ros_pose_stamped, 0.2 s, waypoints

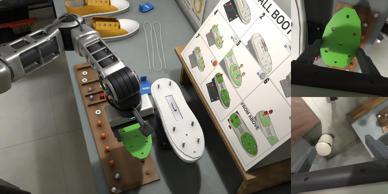R 321 -98 355, 0 0 -100, 0 100 0, 110. L 410 256 159, 9 5 -99, -92 -39 -11, 80. Base. Camera 474 -176 873, -5 61 -79, 100 9 0
right_pose: {position: {x: 0.3211, y: -0.0978, z: 0.3552}, orientation: {x: 0.001, y: 1.000, z: 0.001, w: 0.000}}
right_gripper: {position: 0.1100}
left_pose: {position: {x: 0.4095, y: 0.2563, z: 0.1586}, orientation: {x: -0.833, y: 0.551, z: -0.027, w: 0.045}}
left_gripper: {position: 0.0802}
base: {forward: 0.0000, left: 0.0000, turn_left: 0.000}

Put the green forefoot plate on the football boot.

right_pose: {position: {x: 0.3212, y: -0.0978, z: 0.3552}, orientation: {x: 0.001, y: 1.000, z: 0.001, w: 0.000}}
left_pose: {position: {x: 0.4430, y: 0.2583, z: 0.1977}, orientation: {x: -0.831, y: 0.556, z: -0.013, w: 0.028}}
left_gripper: {position: 0.0703}
base: {forward: -0.0001, left: -0.0001, turn_left: 0.000}
